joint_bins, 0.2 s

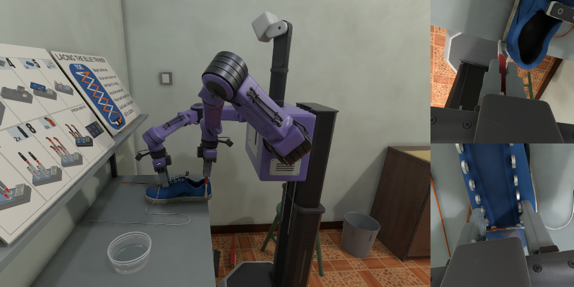R joints 89 18 81 80 -48 -105 -92, 497 -35 84, -18 -2 -98, -10 99 0, 47. L joints 137 17 57 131 -52 -55 118, 315 13 150, 8 -10 -99, 15 -98 11, 9. Torso joints 739. Base. Camera 321 885 567, -4 -95 -31, -100 4 2

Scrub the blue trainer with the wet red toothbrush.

128 128 128 128 128 128 128 101 145 109 129 131 138 141 186 0 128 128 128 128
